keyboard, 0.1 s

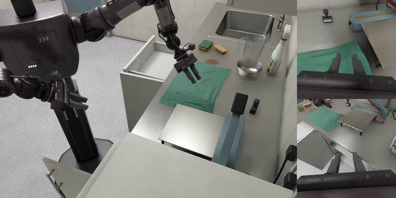R -277 640 658, 76 62 20, 26 0 -97, 32. L 202 751 917, 52 68 -52, -70 0 -71, 30. Camera 1788, -3 69 72, 100 4 0

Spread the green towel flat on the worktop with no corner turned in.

L> a6 r8 w15 q4
